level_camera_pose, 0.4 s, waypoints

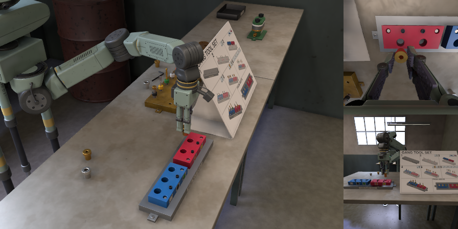R 39 656 905, -1 100 0, -41 0 -91, 26. Base. Camera 767, -1 56 83, 100 1 0
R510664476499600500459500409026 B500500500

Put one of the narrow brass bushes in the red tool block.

R513667475500600500459500409000
